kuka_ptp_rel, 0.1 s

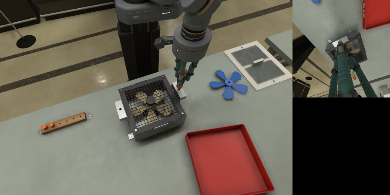R joints -40 39 18 129 -10 38 -126, 459 103 188, 0 0 -100, 89 46 0, 31. Torso joints 870. Base. Camera 807 -63 687, -50 4 -86, 15 99 -4

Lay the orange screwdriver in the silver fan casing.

PTP_REL {A1 -0.14, A2 0.12, A3 0.78, A4 0.40, A5 0.32, A6 -1.38, A7 0.44}
GRIP(21.6)
